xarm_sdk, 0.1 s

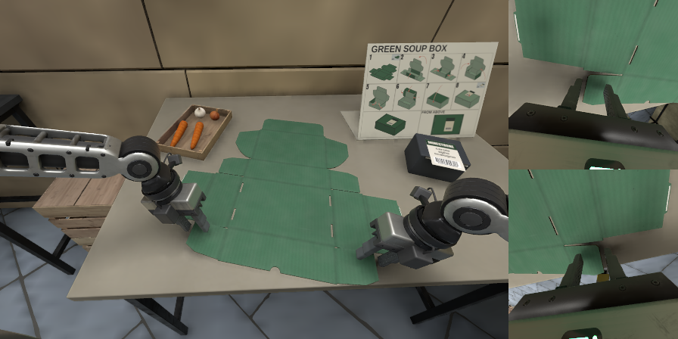R 348 -191 30, 1 27 -96, -1 -96 -27, 40. L 347 197 29, 0 -27 -96, 0 -96 27, 40. Base. Head 11 46. Camera 119 15 479, 68 13 -72, 19 -98 0
right.set_servo_cartesian([347.6, -190.7, 29.7, -164.6, -0.3, -0.5])
right.set_gripper_position(307)
left.set_servo_cartesian([346.6, 197.2, 29.3, 164.3, 0.0, -0.2])
left.set_gripper_position(313)
base.move(0.0, 0.0, 0.0)
head.move(10.9, 45.8)

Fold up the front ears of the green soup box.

right.set_servo_cartesian([347.4, -186.5, 22.9, -161.3, -0.1, -0.5])
left.set_servo_cartesian([346.1, 192.8, 22.3, 161.5, -0.1, -0.2])
head.move(10.8, 45.6)
